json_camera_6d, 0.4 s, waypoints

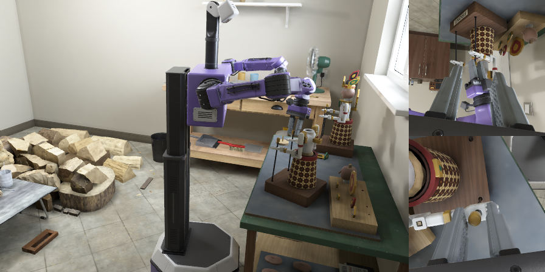R 412 -19 1512, -21 97 15, -76 -26 60, 25. L 427 -237 1779, -3 86 -51, 98 -7 -17, 36. Base. Camera 750, 3 -94 -34
{"right": {"position": [0.412, -0.019, 1.512], "rotation": [-0.617, -0.017, -0.787, -0.758, -0.258, 0.599], "gripper": 0.025}, "left": {"position": [0.427, -0.237, 1.779], "rotation": [0.183, 0.506, 0.843, 0.983, -0.066, -0.174], "gripper": 0.036}, "base": [0.000, 0.000, 0.000]}

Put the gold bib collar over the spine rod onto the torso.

{"right": {"position": [0.411, -0.073, 1.485], "rotation": [-0.652, 0.029, -0.758, -0.735, -0.273, 0.621], "gripper": 0.025}, "left": {"position": [0.496, -0.156, 1.774], "rotation": [0.358, 0.218, 0.908, 0.931, -0.159, -0.329], "gripper": 0.062}, "base": [0.000, 0.000, 0.000]}
